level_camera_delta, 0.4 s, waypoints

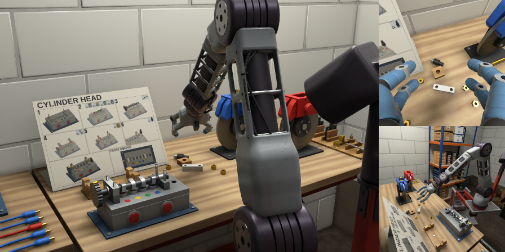R 1 424 1319, -11 63 77, 99 -3 17, 84, tips 18 -50 146, 18 50 146, -18 50 147, -18 -50 147. Base. Camera 591, 0 30 95, 100 1 0

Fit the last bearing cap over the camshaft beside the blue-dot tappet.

R511602518498523502501t500500500i500500500m500500500r500500500 B500500500
